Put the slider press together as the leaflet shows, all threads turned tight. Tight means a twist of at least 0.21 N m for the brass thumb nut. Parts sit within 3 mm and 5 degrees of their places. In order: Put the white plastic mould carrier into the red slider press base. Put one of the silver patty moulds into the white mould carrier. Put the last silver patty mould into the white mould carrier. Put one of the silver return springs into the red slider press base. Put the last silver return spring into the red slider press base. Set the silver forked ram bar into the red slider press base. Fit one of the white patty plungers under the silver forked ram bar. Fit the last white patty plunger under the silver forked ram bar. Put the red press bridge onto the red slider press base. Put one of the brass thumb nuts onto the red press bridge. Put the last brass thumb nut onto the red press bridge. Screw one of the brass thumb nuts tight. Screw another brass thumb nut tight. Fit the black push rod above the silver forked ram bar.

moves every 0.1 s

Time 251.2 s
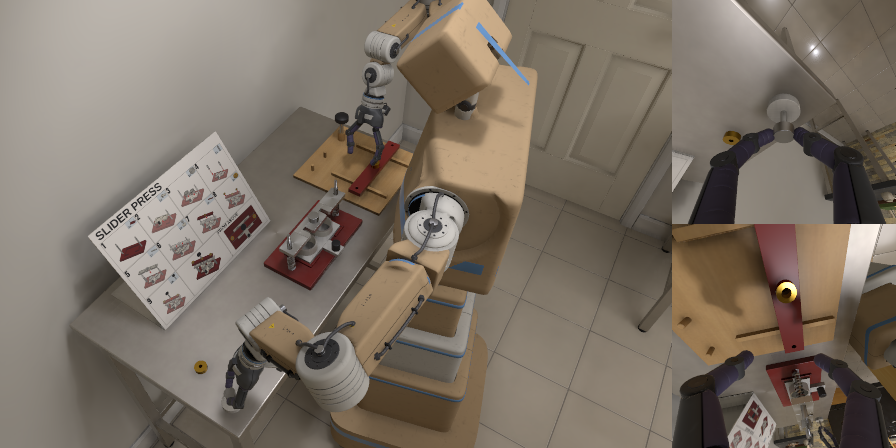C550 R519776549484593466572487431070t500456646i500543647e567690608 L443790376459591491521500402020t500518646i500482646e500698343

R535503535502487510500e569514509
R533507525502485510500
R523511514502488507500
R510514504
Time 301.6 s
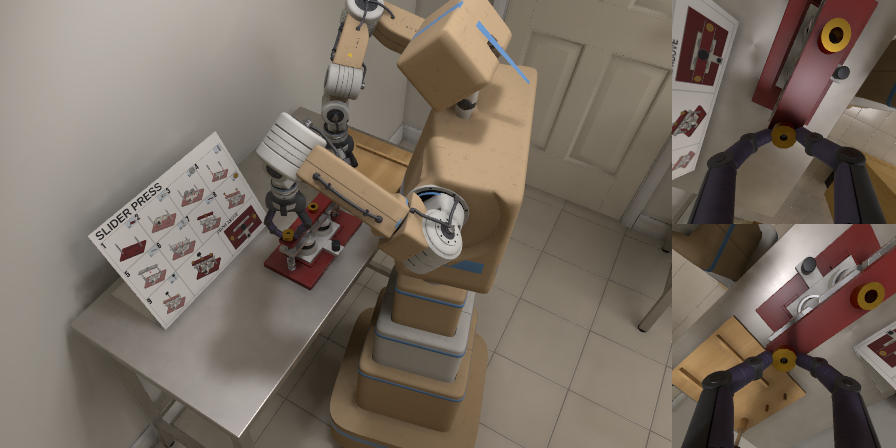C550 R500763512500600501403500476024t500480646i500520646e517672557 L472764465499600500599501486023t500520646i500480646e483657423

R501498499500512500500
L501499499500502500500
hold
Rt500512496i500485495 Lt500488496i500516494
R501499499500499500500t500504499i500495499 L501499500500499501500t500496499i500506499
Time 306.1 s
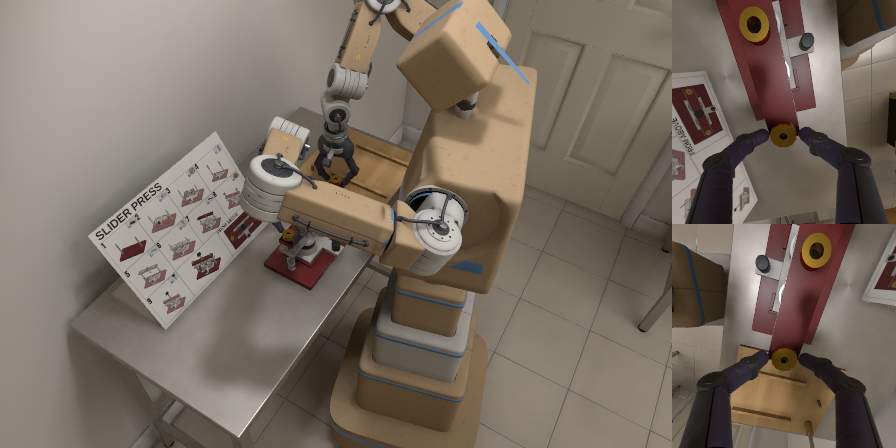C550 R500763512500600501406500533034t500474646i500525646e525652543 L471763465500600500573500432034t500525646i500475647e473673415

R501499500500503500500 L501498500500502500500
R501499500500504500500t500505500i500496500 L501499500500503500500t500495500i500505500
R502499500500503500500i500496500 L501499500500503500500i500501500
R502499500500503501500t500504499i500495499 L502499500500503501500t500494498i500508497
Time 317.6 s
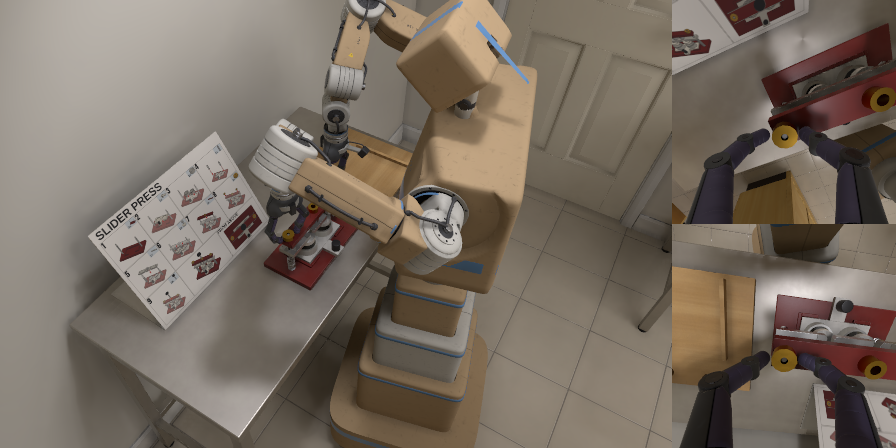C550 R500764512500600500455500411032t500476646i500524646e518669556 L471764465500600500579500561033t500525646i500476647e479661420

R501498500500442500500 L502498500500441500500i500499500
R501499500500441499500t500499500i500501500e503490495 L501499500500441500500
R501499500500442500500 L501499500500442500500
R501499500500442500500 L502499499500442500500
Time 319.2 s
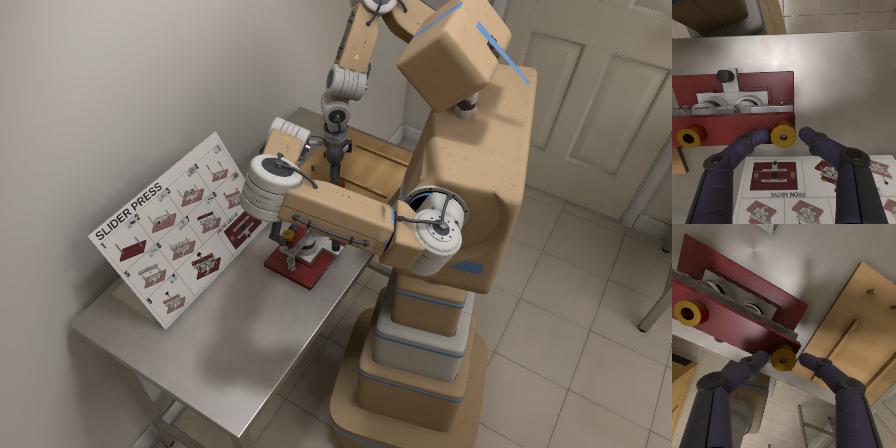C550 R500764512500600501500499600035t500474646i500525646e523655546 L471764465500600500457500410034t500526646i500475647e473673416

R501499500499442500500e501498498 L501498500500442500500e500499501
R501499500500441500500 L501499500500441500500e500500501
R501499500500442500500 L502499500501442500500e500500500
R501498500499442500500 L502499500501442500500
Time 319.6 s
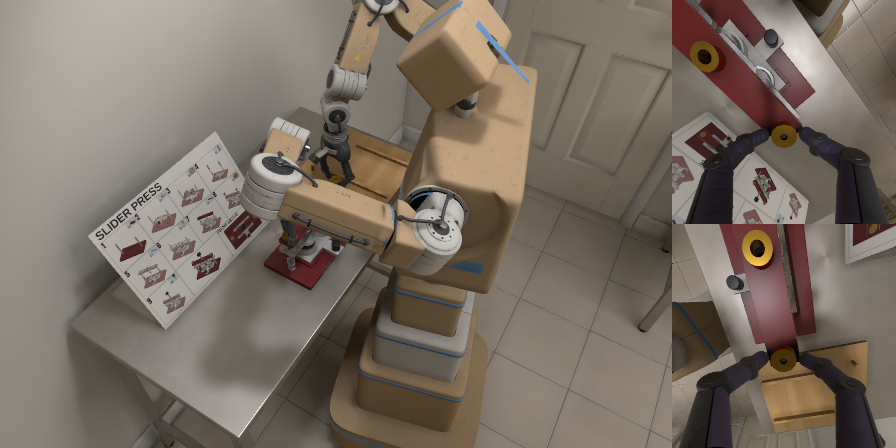C550 R500764512500600500423500564035t500474646i500525646e524653543 L471764465500600500541500409034t500526646i500475647e474673416

R502498500499446500500 L501498500500445500500
R501499500500465500500 L501499500500465500500
L501499500500487500500
R502499500500498500500
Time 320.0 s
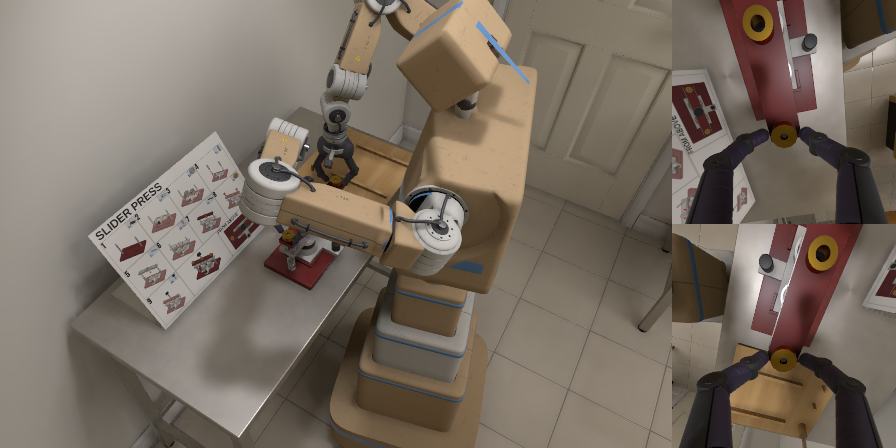C550 R500764511500600500404500527035t500474646i500525646e525652541 L471764465500600500575500434034t500526646i500475647e473675415

hold
Rt500505500i500495500 Lt500494500i500506500
R501499500500502500500 L502498500500501501500
R501499500500503500500t500505500 L502498500500502501500t500494500i500506500
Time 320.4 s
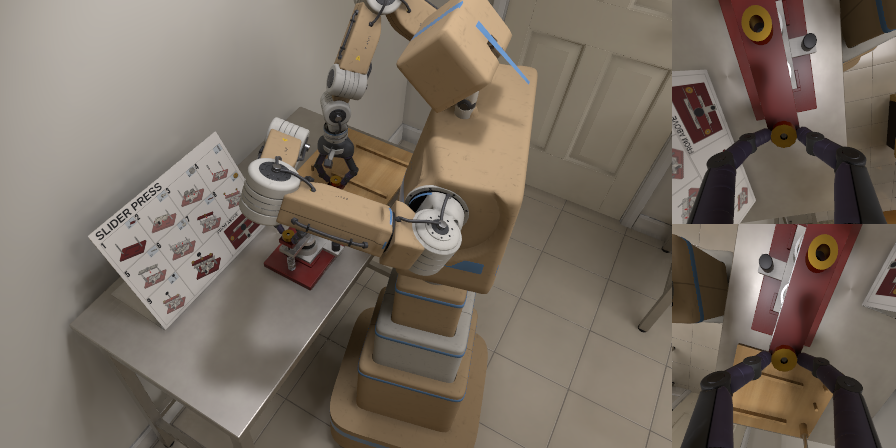C550 R500764512500600500404500529028t500478646i500522647e525652542 L471764465500600500574500433027t500522647i500478647e473675415

R501499500500503500500t500502500i500495500 L501499500500503500500t500498499i500502499
R501499500500503500500t500504499i500495499 L501499500500504500500t500493497i500511496
R501499500500503500500t500509496i500487495 L501499500500504500500t500487495i500519493
R501499500500507500500t500515494i500479491 L501498500500507500500t500483493i500523490
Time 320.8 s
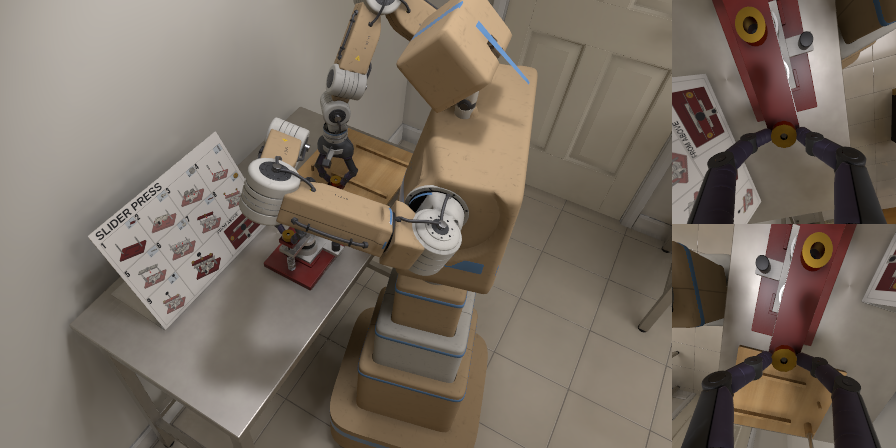C550 R500764512501600500406501533024t500479646i500520646e525652542 L471764465500600500570500429025t500521646i500480647e473675415

R501499500500526500500t500515494i500479491 L501498500500526500500t500484494e503493503
R501498500500547501500t500515495i500479492 L502498500500546500500t500484494
R501498500500556501500 L502498501500555500500i500522491
R501499500500558500500 L502498500500558500500
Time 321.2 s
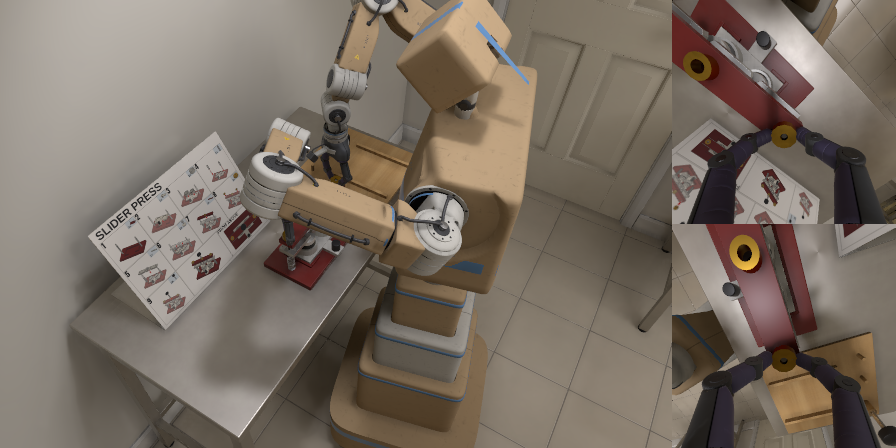C550 R500764512500600500447500585023t500480646i500520646e523654545 L471764465500600500511500401024t500521646i500480646e474672416

R501498500500558500500 L501498500500558500500e505489505
R501498500501558500500 L502498500500558500500
R501499500501557500500 L502498500500558500500
R501499500500559500500e497507506 L502498500500559500500
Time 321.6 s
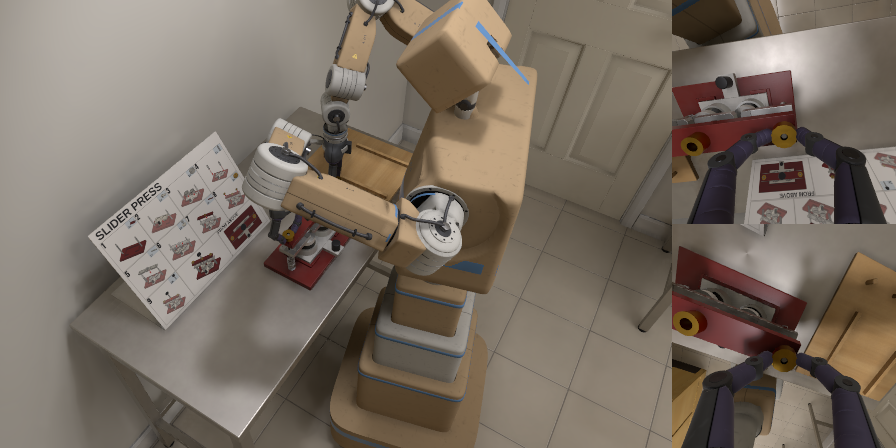C550 R500764512501600500531500595023t500480646i500520646e522658549 L471764465500600500431500427024t500521646i500480646e476668417

R502499500500558500500 L501498500500557501500
R502499500501558500500 L502498500500558501500e506490506
R501499500501558500500 L502498500499559500500
R501499500500558500500 L501498500499557500500
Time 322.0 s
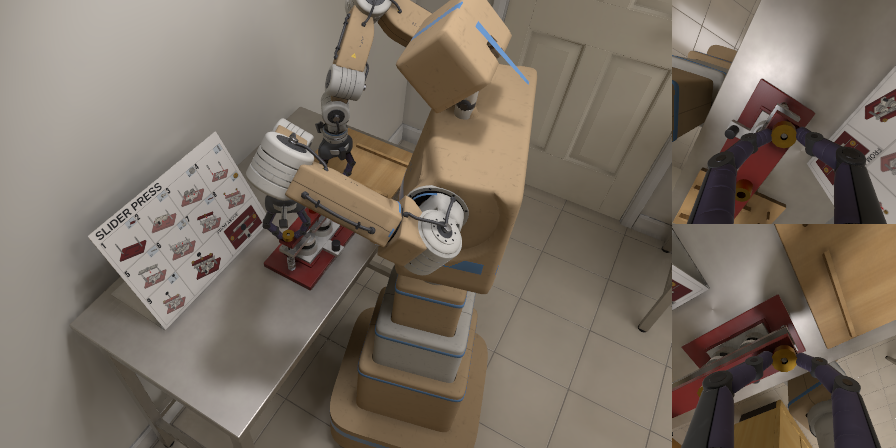C550 R500764511500600500587500548023t500480646i500520646e520661551 L471764465500600500400500494024t500521646i500480646e478664419

R502498500500558500500 L501498500500557500500
R502499500501558500500e497507504 L501498499500558500500
R502499500501558500500 L501498499500558500500e502496502
R502499500500559500500 L501498499500559500500
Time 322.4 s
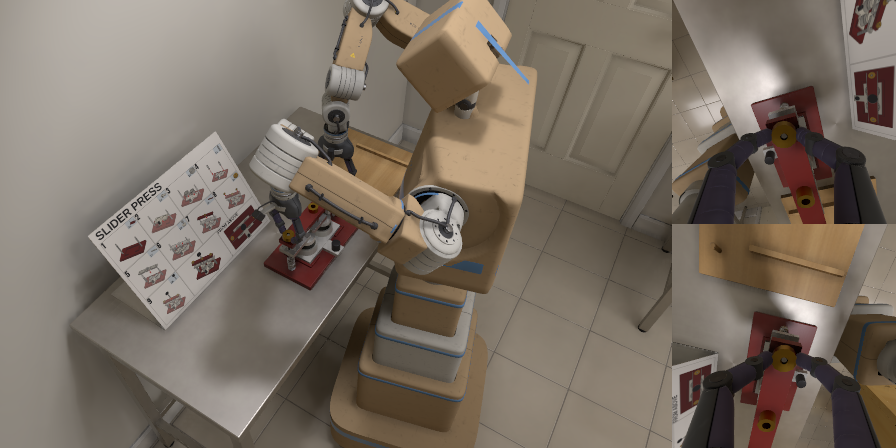C550 R500764512500600500594500465023t500480646i500520646e519664554 L471764465500600500431500572024t500521646i500480646e480661420

R501499500500558500500 L501498500500558500500e499502500
R502499500500558500500 L501498500500558501500
R502499500500558500500 L501498499500558500500e499502499
R502499500500559500500 L501498499500559500500
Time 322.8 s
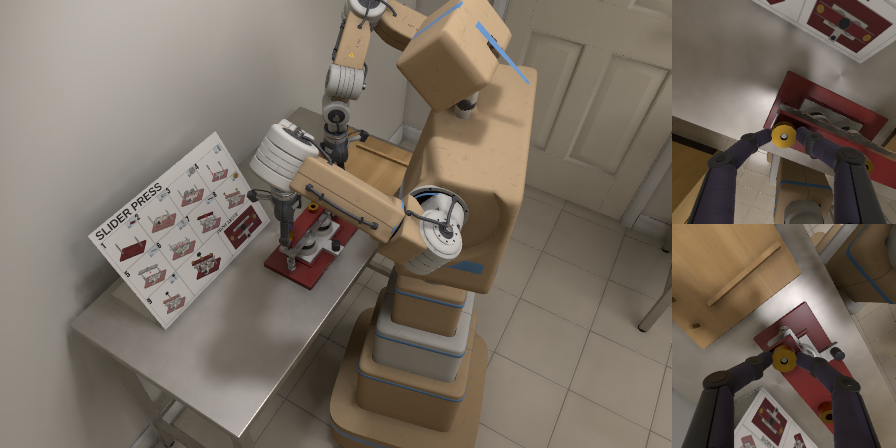C550 R500764512500600500523500403023t500480646i500520646e518668556 L472764465500600500520500598024t500521646i500480646e480661420

R501499500500559500500e498507502 L501499500500559500500e499502499
R501499500500557500500 L501498500500557500500
R501499500500558500500 L501498500500558500500e498503500
R501499500500559500500 L501498500500559500500
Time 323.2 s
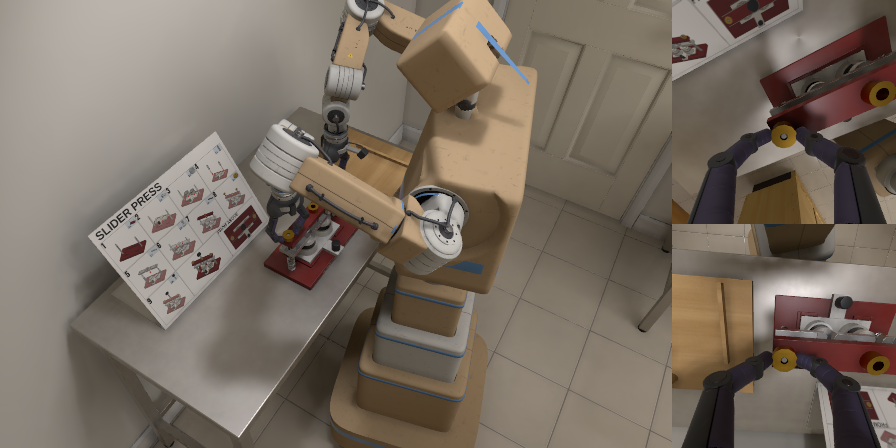C550 R500764512500600500450500413023t500480646i500520646e517672557 L471764465500600500582500557024t500520646i500480646e480661420

R501499500500557500500 L501498500500557500500
R502499500500554500500e499504500 L501498500500553500500
R501499500500535500500 L501498500500534500500
L501498500500513500500
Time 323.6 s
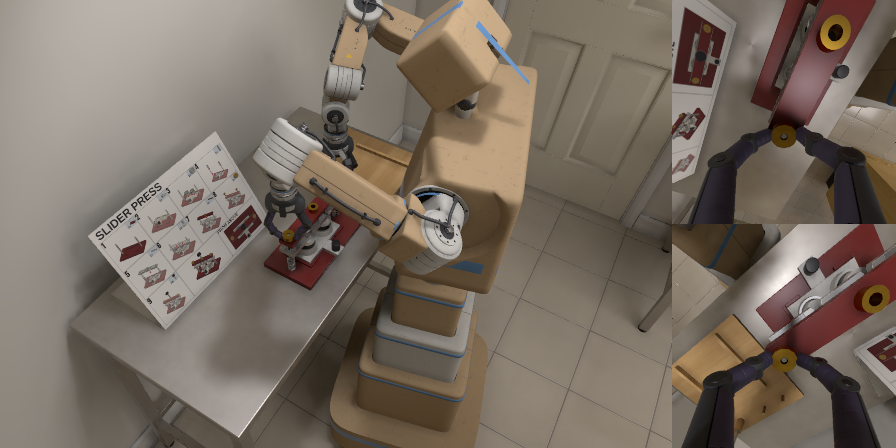C550 R500764512500600500405500469023t500480646i500520646e517674558 L471764465500600500599500488024t500521646i500480646e481659422

hold
hold
R501499500500499500500t500511496i500484494 L501498500500498500500t500488496i500517494
R501499500500494500500t500504499i500494499 L501498500500493500500t500496499i500506499
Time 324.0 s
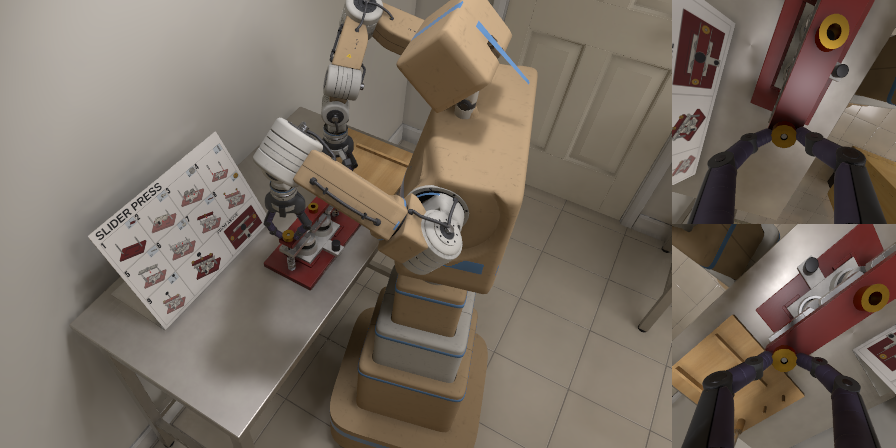C550 R500764512500600500405500468024t500480646i500520646e517674558 L471764465500600500599500489024t500521646i500480646e481659422

R501498500500475500500t500499500i500501500 L501498500500475501500t500501500i500499500
R502498500500455500500t500497500i500503500e502492497 L501498500500456501500t500503500i500497500
R502499500500445500500t500496500i500504500 L502499500500445500500t500504500i500496500
R501499500500441500500 L502499499500441500500
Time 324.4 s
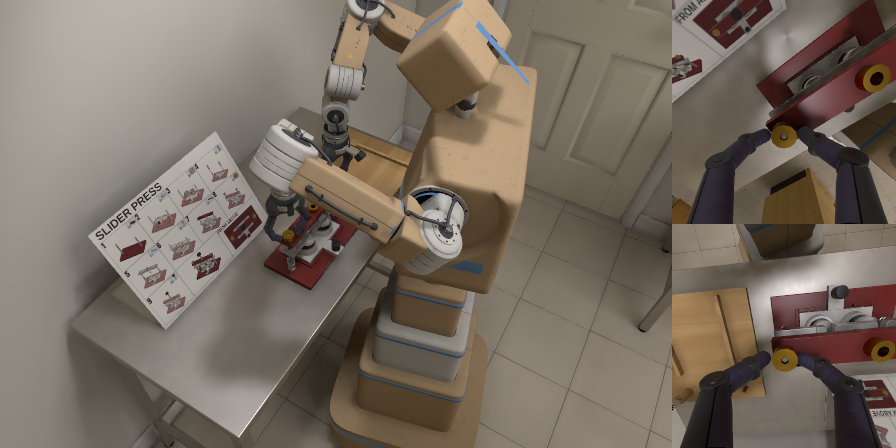C550 R500764512500600500445500417032t500476646i500524647e517671557 L471764465500600500586500552032t500525646i500477647e479661420

R501499499499441500500e502492496 L501499499500441500500
R502499499499440500500t500499500 L501499500500440500500
R501498500500441500500 L502499500500441500500i500499500e495509498
R501498500500441500500 L502499499500440501500
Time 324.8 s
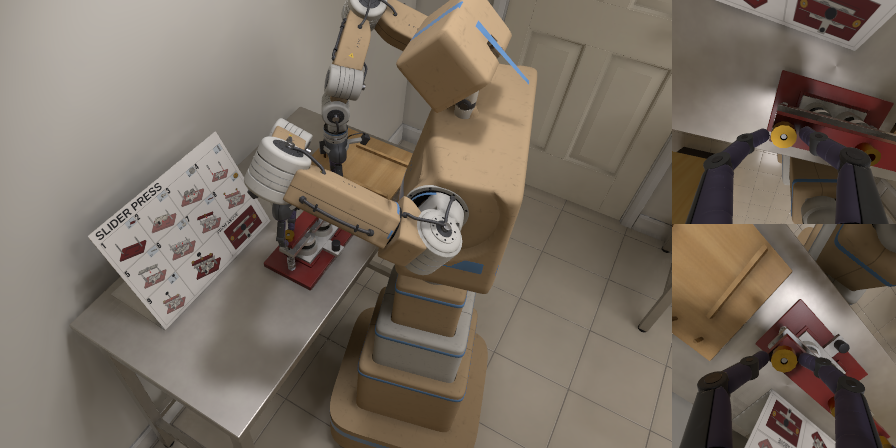C550 R500764512500600500530500404034t500474646i500525647e518667555 L471764465500600500514500599034t500526646i500475647e477666418

R501499500500442500500i500501500 L502499499500442501500
R502499500500441500500e503491495 L501499500500442500500
R501499500500442500500 L501499500500442500500
R501498500500440500500 L501499500500440500500
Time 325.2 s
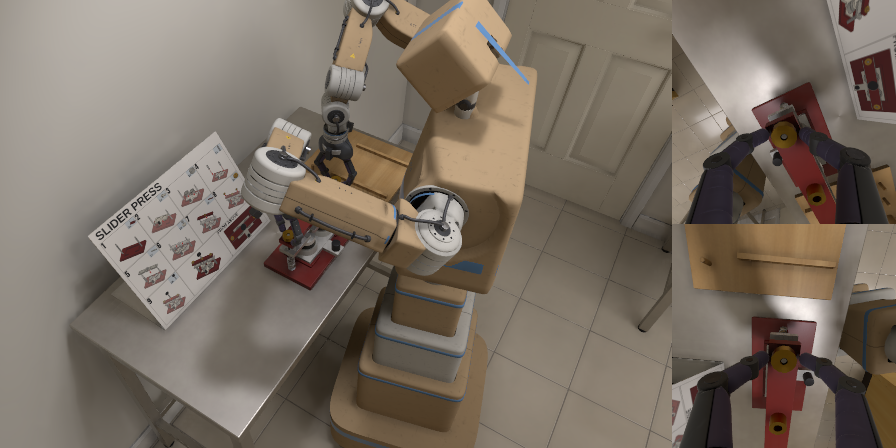C550 R500764512500600500592500461035t500474646i500526647e519664553 L471764465500600500433500574034t500526646i500475647e475670416

R501498500499441500500e503491495 L501499500500440500500e497508499
R502499500499442500500 L502499500500441500500
R502499500500441500500 L502498500500441501500
R501499500500442500500 L501499500500442500500e500501501
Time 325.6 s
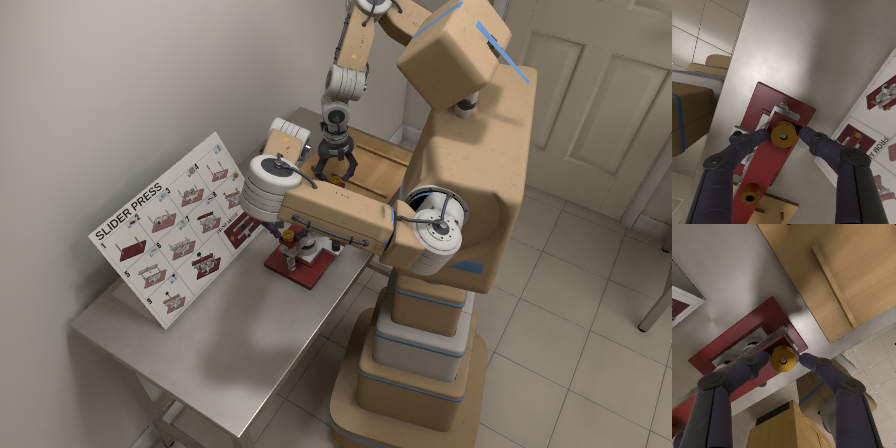C550 R500764512501600500589499545035t500474646i500526647e520660551 L471764465500600500400500497034t500526646i500475647e473674416

R501498500499441500500 L501499500500441500500
R501498500499440500500e504492493 L502498500500440500500e500500501
R501499500500441501500 L502499500500441500500e500500501
R501499500500441501500 L501499500500441500500e500500501
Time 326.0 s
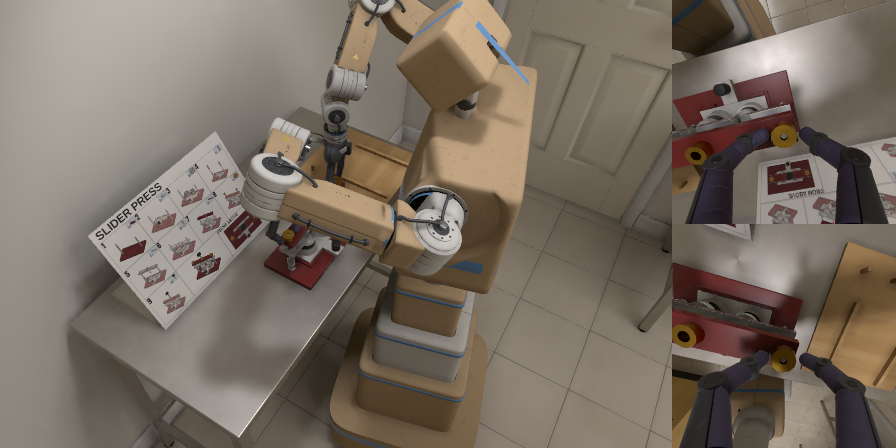C550 R500764512500600500522500598035t500474646i500526647e522656547 L471764465500600500439500421035t500526646i500475647e473673416

R501499500499441500500 L501499500500441500500e500500501
R501499500500441500500 L502499500500441500500
R501498500500442500500e500500499 L501498500500442500500e500500500
R502498500500442500500 L501499499500442501500e500500500
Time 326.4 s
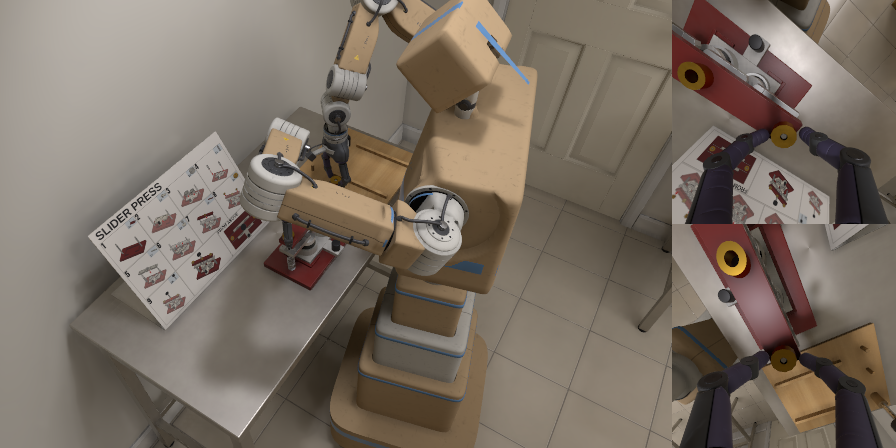C550 R500764512500600500440500580035t500474646i500526647e523654545 L471764465500600500522500402035t500526646i500475647e473673416

R502499500499442500500 L501498500500442501500
R501499500500445500500 L502499500501444500500e498506499
R501499500500466500500 L502499500501466500500
R501499500500487500500 L501499499500487500500
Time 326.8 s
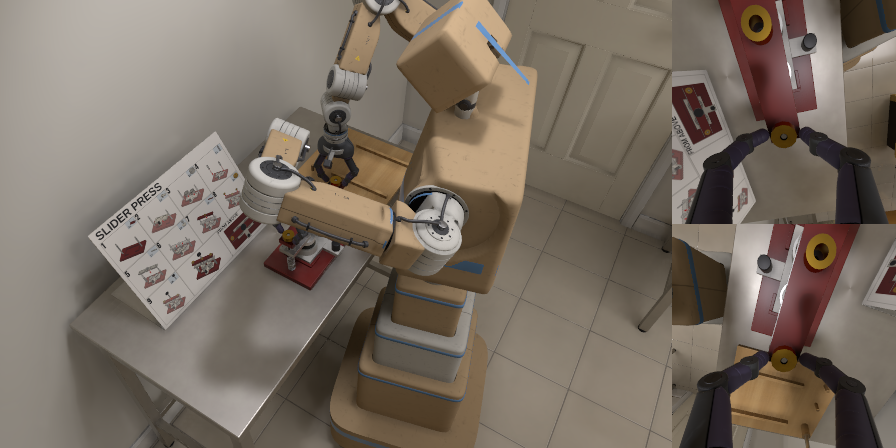C550 R500764511500600500404500528035t500474646i500526647e524653543 L471764465500600500575500434035t500526646i500475647e473675415

L501498500
hold
hold
hold
R502498500500502500500t500505500i500495500 L502499500500502500500t500494500i500506500
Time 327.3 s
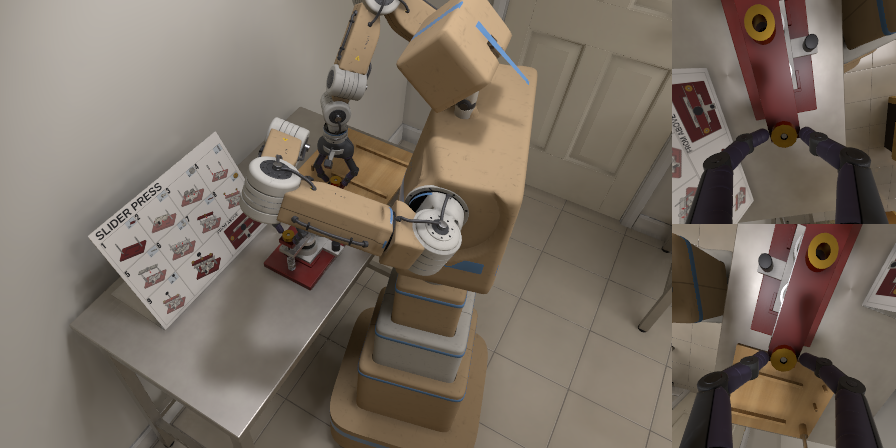C550 R500764512500600500404500528035t500474646i500526647e524653543 L471764465500600500576500435035t500526646i500475647e473675415

R502498500500503500500 L502499500500503500500
R501499500500503500500t500505500i500495500 L501499500500503500500t500494500i500506500
R501499500500503500500t500501500i500499500 L501499500500503500500t500495498i500507498
R501499500500503500500t500510496i500485495 L501499500500503500500t500486494i500521491
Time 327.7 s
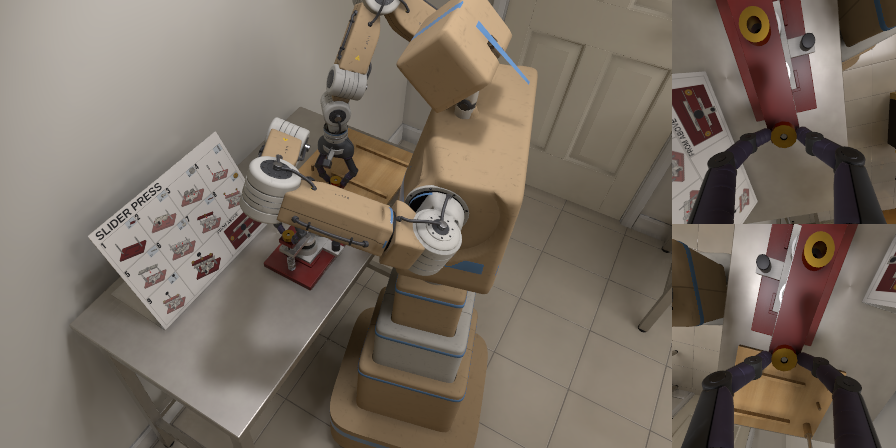C550 R500764512500600500405500532028t500478647i500522647e524653543 L471764465500600500573500432026t500521647i500479647e473675416

R501499500500507500500t500520492i500472488 L501499500500507501500t500477489i500533483
R501499500500524500500t500526488i500463481 L501498500500524501500t500474488i500536481
R501499499500543501500i500465481 L501498500500543500500
R501499499500552501500t500526488i500464481 L501498500500551500500
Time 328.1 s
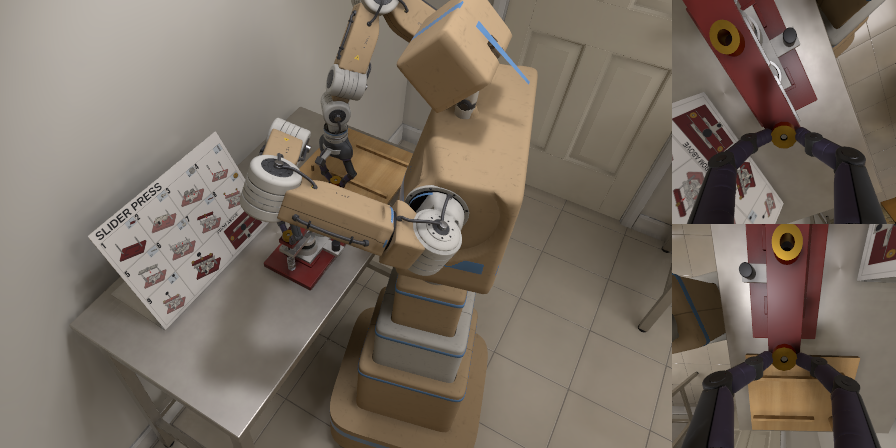C550 R501764512501600500416500554023t500480646i500520646e523654545 L471764465499600500554500416023t500520646i500481646e473674416

R500498499500555500500 L501498500500554500500
R500498499500555500500e497507506 L501498500500554500500e504490504
R500499499500554501500 L501498500500554500500
R500499500500554501500 L501498500500554500500
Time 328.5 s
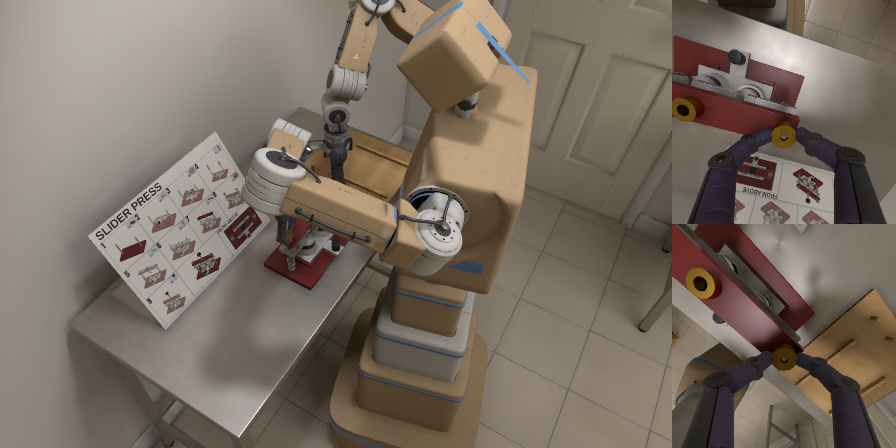C550 R501764512500600500491500600023t500480646i500520646e522657548 L471765465500600500468500405023t500520645i500481646e475670416

R500498500500554500500 L501498500500552500500
R500498500500555500500 L501498500500554500500e505490505
R500499501501555500500 L501498500499554500500
R500499501501555500500e497506503 L501498500499554501500
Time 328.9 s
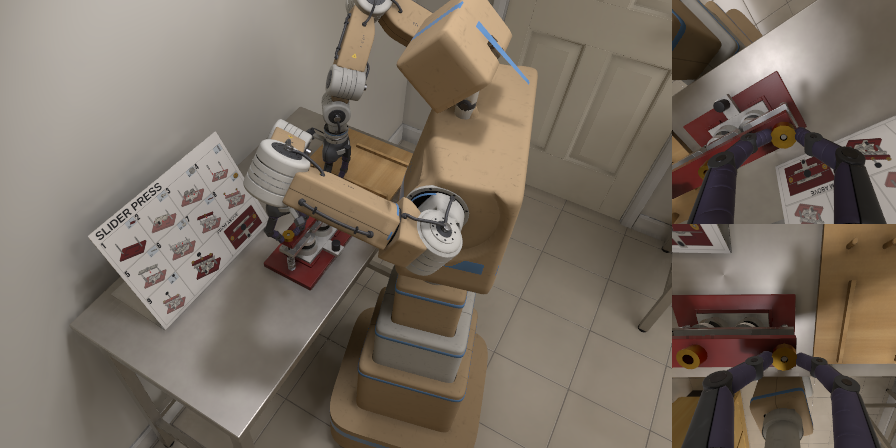C550 R501764511500600499557500582023t500480646i500520646e520661551 L471765465500600500415500448023t500519645i500480646e477666418

R500498501501554500500 L501498500500552500500
R501499501501555500500 L501498500500553500500
R501499502500555500500 L501498500500554500500
R501499502500554501500 L502498500500554500500e506491505
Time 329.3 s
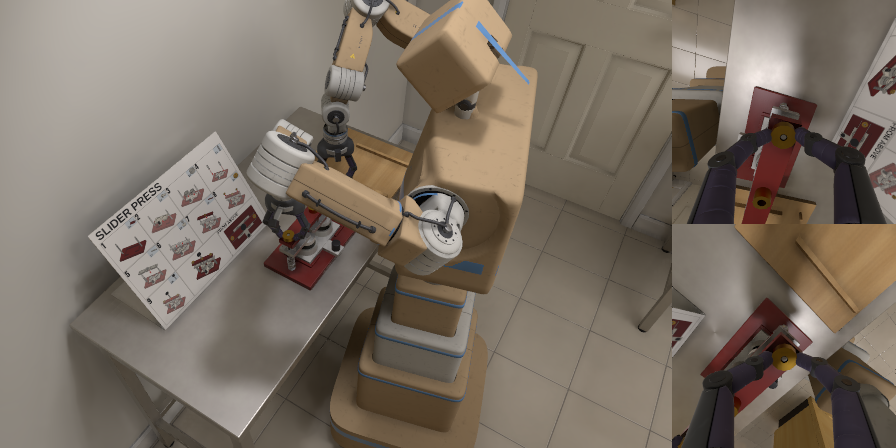C550 R500764511500600499600500507023t500480646i500520646e519664554 L471765465500600500405500532023t500519645i500480646e478663419

R502499502501553500500 L502498500500553500500e503496503
R502498501501545500500 L502498500500545501500
R502498501501537500500e499503501 L501498500500536500500
R502499501500527500500 L502498500500527500500
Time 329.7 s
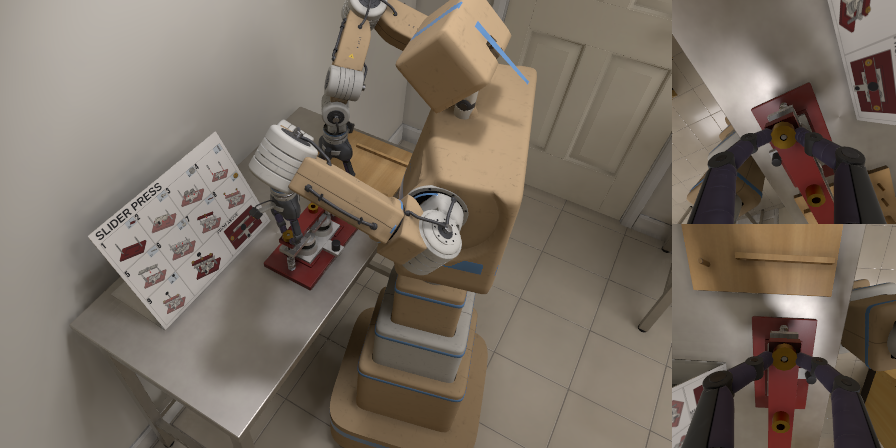C550 R500764511500600500585500448023t500480646i500520646e518666555 L471765465500600500441500581023t500519645i500480646e480661421

R503499501500519500500 L502498500500520500500
R503498501500517500500 L501498500500516500500e498503499
R503498501500516499500 L501498500500516500500e496506497
R503499501500516499500 L502498500500516501500
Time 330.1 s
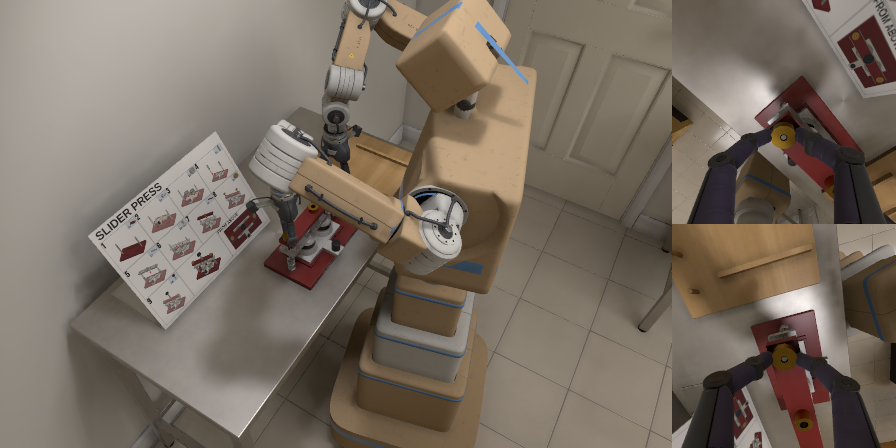C550 R500764511500600500564500423023t500480646i500520646e518668555 L471765465500600500470500595022t500519645i500481646e479662420

R503499501500515500500 L502498500500515501500
R503498501500511500500 L502498500500511500500
R503498500500507500500 L502498500500508500500
R503499500500506500500 L501498500500506500500
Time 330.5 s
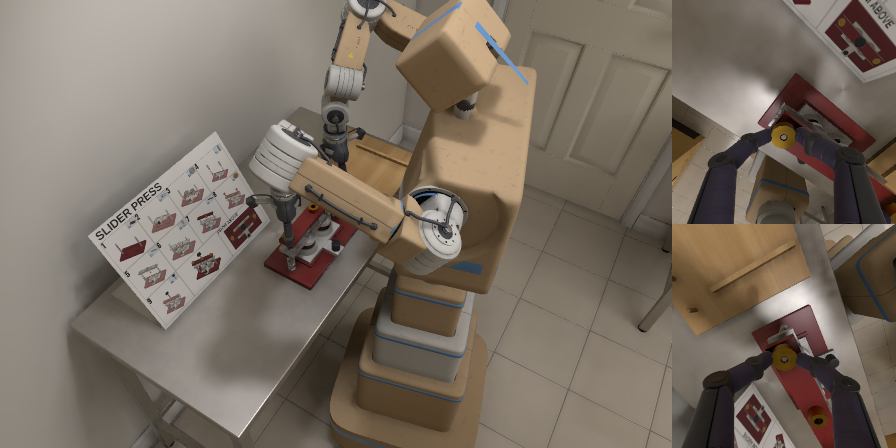C550 R500764511500600500549500413023t500480646i500520646e518669556 L471765465500600500487500599022t500519645i500481646e480661420

R503498500500505500500 L501498500500506500500
R503498500500505499500 L502498500500506500500
R503499500500505499500 L502498500500506500500
R503498500500505500500 L502498500500506500500
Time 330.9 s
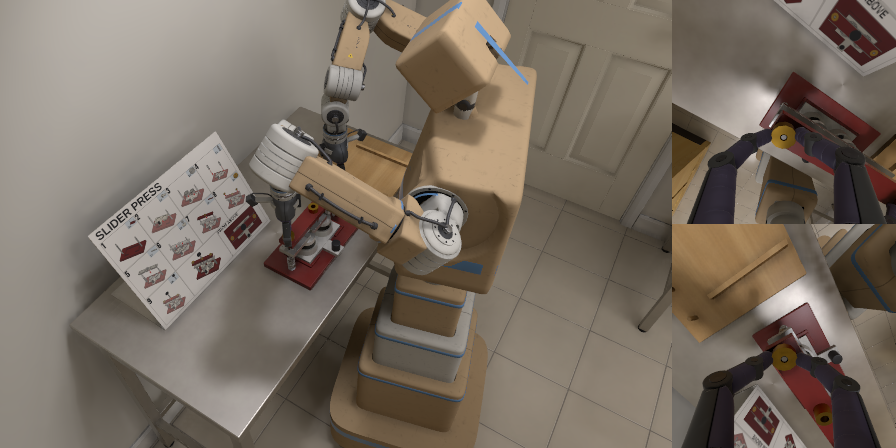C550 R500764511500600500541500409023t500480646i500520646e518669556 L471765465500600500495500600023t500519645i500481646e480661420

R503498500500505500500 L502498500500505500500
R503499500500505500500 L502498500500506500500
R503498500500505499500 L502498500500506500500
R503498500500505499500 L501498499500506501500
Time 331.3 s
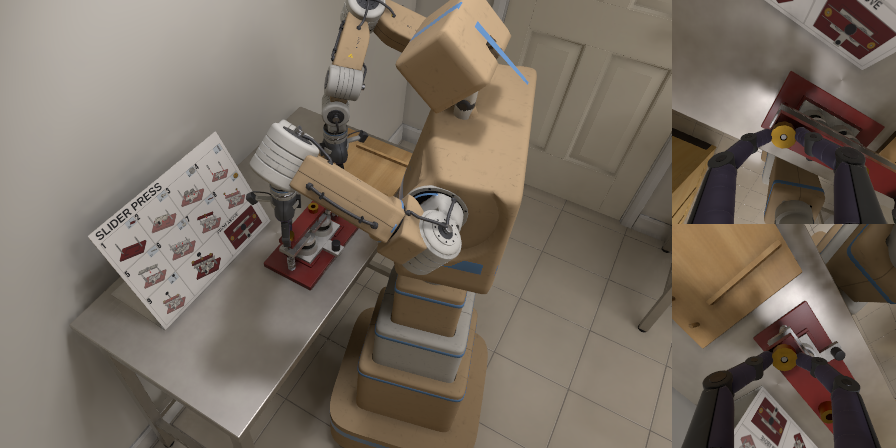C550 R500764512500600500534500406023t500480646i500520646e518669556 L471765465500600500502500600023t500519645i500480646e480661421

R503499500500505500500 L501498499500506501500e497504499
R503498500500505500500 L502498500500506500500
R502498500500505500500 L501498500500506500500
R502498500500505500500 L502498500500507500500e498504499
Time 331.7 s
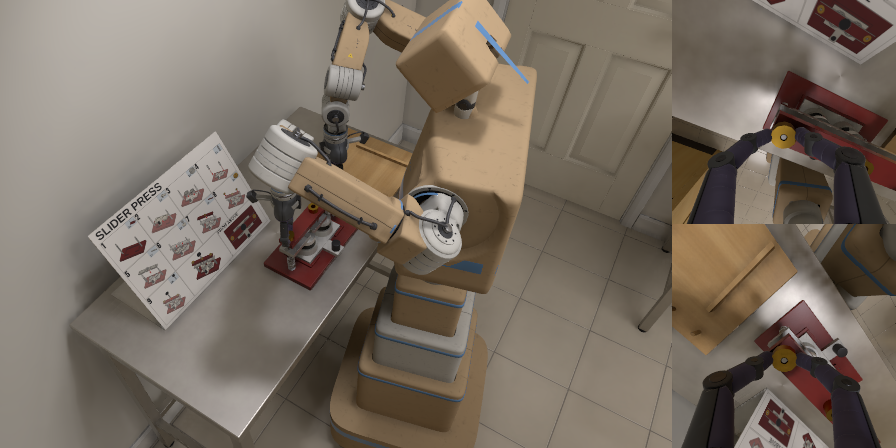C550 R500764512500600500527500404023t500480646i500520646e518670557 L471765465500600500509500600023t500520645i500480646e480661420

R502498500500505500500 L502498500500507500500
R501499500500498500500 L501499500500498500500e500500501
Le501498503
hold
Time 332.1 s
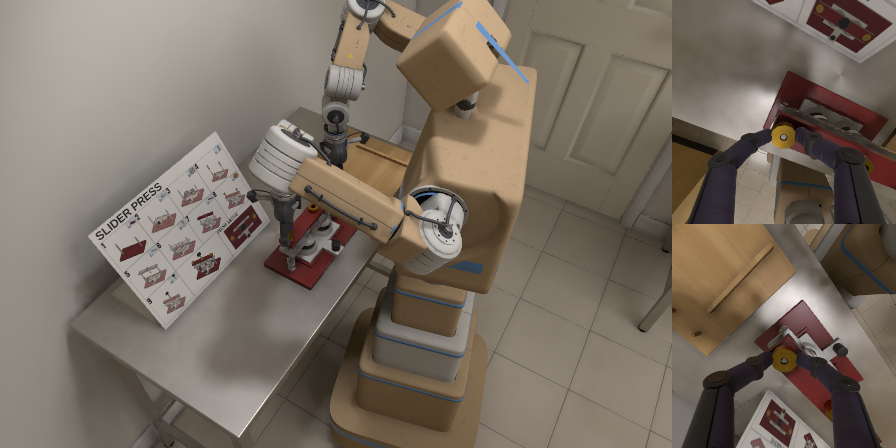C550 R500764512500600500527500404023t500481646i500520646e517670557 L471765465500600500509500600023t500519645i500480646e479661420

hold
hold
R501498500500507500500t500521491i500471487
R501499500500513500500t500514494i500480492
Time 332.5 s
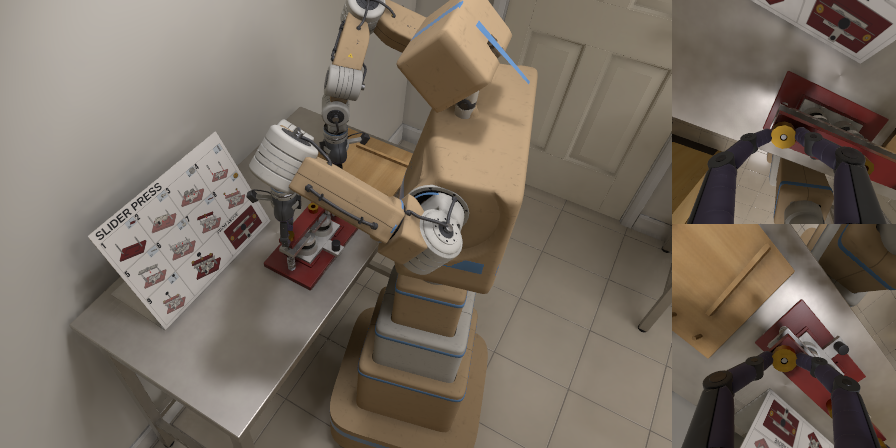C550 R500764512500600500520500402023t500480646i500520646e517670557 L471765465500600500509500600023t500519645i500480646e479661420

R501499500500515500500t500513495i500481493
R501499500500515500500t500516494i500477491
R502499500500515500500t500518493i500473489
R502499500500515500500t500521491i500470486
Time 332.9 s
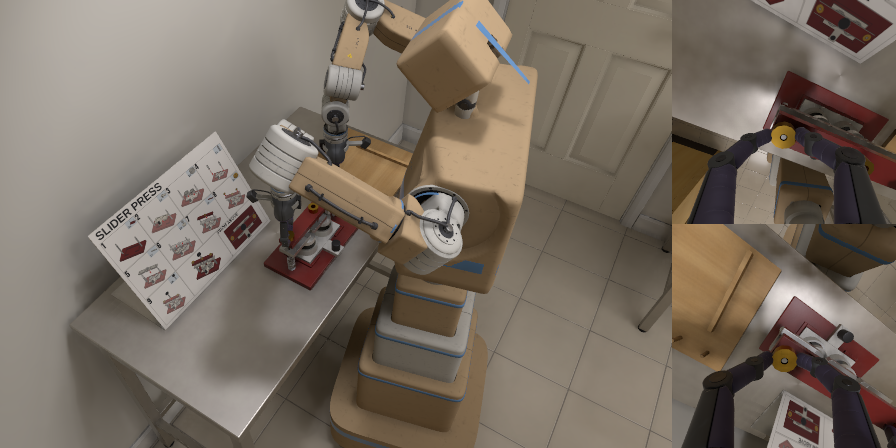C550 R500764512500600500498500400023t500481645i500520646e517671557 L471765465500600500509500600023t500519645i500480646e479661420

R502499500500516501500t500523490i500467484
R501498500500515501500t500525488i500464481
R501498500500511500500
R501499500500508500500
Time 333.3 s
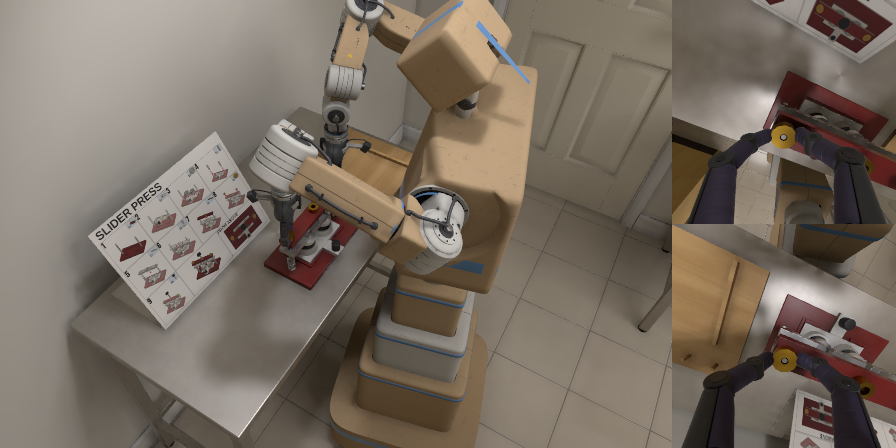C550 R500764512500600500480500402023t500481645i500520646e517672558 L471765465500600500509500600023t500519645i500480646e479661420

R501499500500506500500
R501498500500505500500
R501498499500506500500
R501499499500506500500
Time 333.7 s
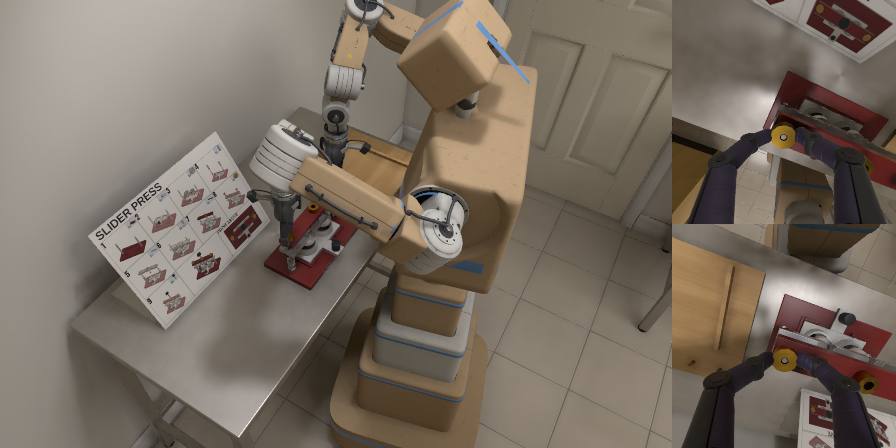C550 R500764512500600500474500403023t500481645i500520646e517673558 L471765465500600500509500600023t500519645i500480646e479661420

R502499500500506500500
R502498500500506500500
R501498499500506500500
R501499499500506500500
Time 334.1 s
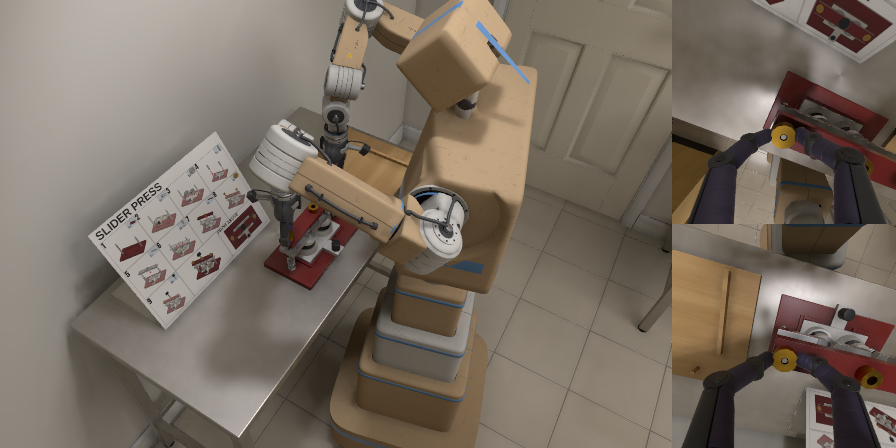C550 R500764512500600500466500406023t500481645i500520646e517673558 L471765465500600500509500600023t500519645i500480646e479661420

R501499500500506500500
R501499500500498500500 L501499500500500500500
hold
hold
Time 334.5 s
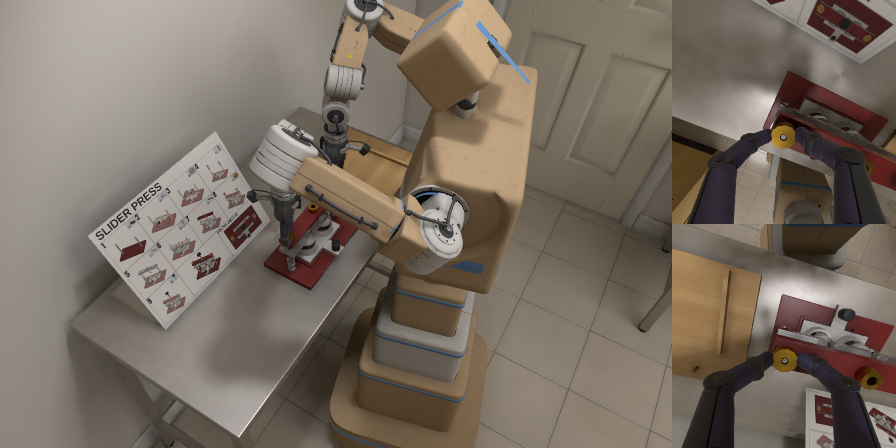C550 R500764512500600500467500406023t500481645i500520646e517673558 L471765465500600500508500600023t500519645i500480646e479661420

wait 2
Rt500514495i500478492 Lt500486495i500521492
Rt500501500i500498500 Lt500499500i500502500
Rt500498500i500502500 Lt500502500i500498500
R501497500t500496500i500504500 L501497500t500504500i500497500
R501490500t500491500i500508500 L502489499t500509500i500492500
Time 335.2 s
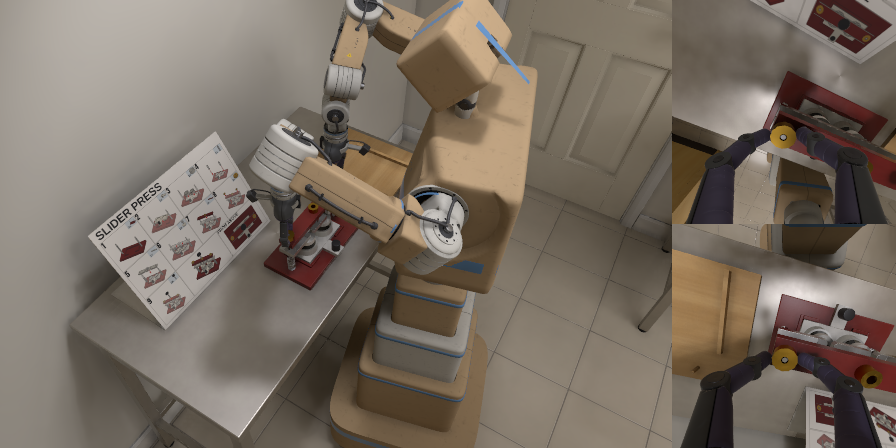C550 R500764512500600500467500406030t500477646i500524647e517673558 L471764465500600500509500600030t500523646i500477647e480661421

R502481502t500479500i500521499e507483501 L502480499500498500500t500510500i500490500
R503480514501500503500t500479500i500521500e513476509 L500478495502484502500t500507500i500493500
R504485528502500506500i500514500e516482522 L497483490505468503500i500497500
R503493540501500506500e518493534 L493488482506458504500
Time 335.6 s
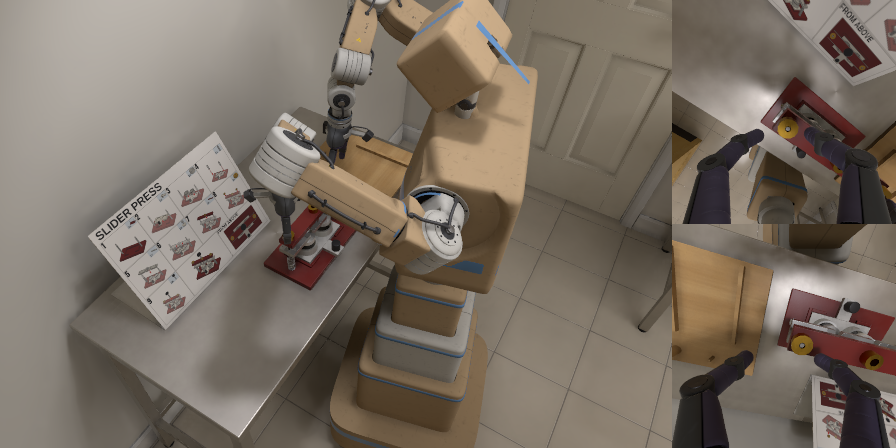C550 R501757520494600501467499406072t500455646i500544647e522665563 L470756462496600504477495597046t500532646i500469647e480657414

R502501548501500505500e521500541 L490493476507455503500
R503504552501500505500 L488496472508454503500
R504505552502500505500 L486499467508453503500
R504504552502500505500 L485500464508453502500e500506461
